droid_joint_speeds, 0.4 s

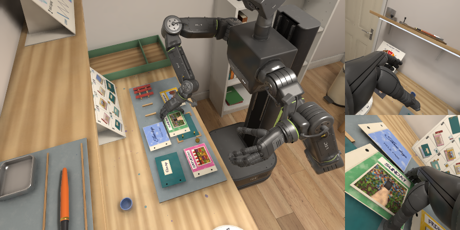R joints 104 12 -128 116 47 -69 117, 465 -16 20, 3 -8 -100, 100 4 3, 81, tips 13 -18 99, 18 97 100, 3 96 102, -10 96 99, -24 88 86. L joints -10 65 69 123 79 -78 81, 397 455 410, 72 -56 -41, -64 -76 -8, 81, tips 13 10 103, 18 -89 104, 3 -90 105, -11 -90 102, -24 -88 86. Torso joints 636. Base. Camera 626 745 946, -13 -63 -76, -95 29 -7

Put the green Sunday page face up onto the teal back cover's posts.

[0.03, -0.03, 0.01, -0.02, 0.09, -0.03, -0.06, 0.00, -0.002, -0.002, 0.000, 0.000, 0.000, 0.000, 0.000, 0.000, 0.000, -0.002, 0.000, 0.000, 0.000, 0.000, 0.000, 0.00, 0.00, 0.00, 0.00, 0.00, 0.00, 0.00, 0.00, 0.000, 0.000, 0.000, 0.000, 0.000, 0.000, 0.000, 0.000, 0.000, 0.000, 0.000, 0.000, 0.000, 0.000, 0.000, 0.000, 0.000, 0.000, 0.000]
